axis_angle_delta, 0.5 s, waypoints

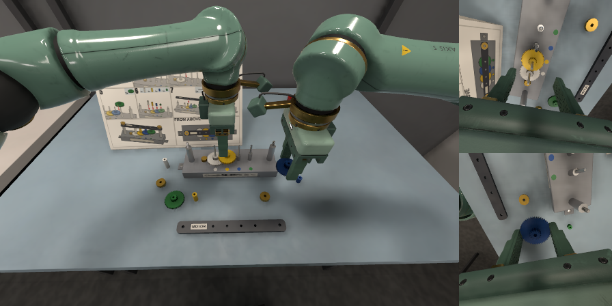R 421 -169 118, 0 0 -100, 99 -12 0, 46. L 514 -39 115, 0 0 -100, -99 11 0, 64. Base. Head -8 49. Camera 214 -12 415, 65 -9 -75, -14 -99 0

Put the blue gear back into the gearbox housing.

right position: 9.3 8.5 -0.3; rotation: -0.33 -0.94 0.07 0.3; gripper: 3.6
left position: -6.4 11.1 -0.1; rotation: 0.15 0.98 -0.14 0.2
base: 0.0 0.0 0.0
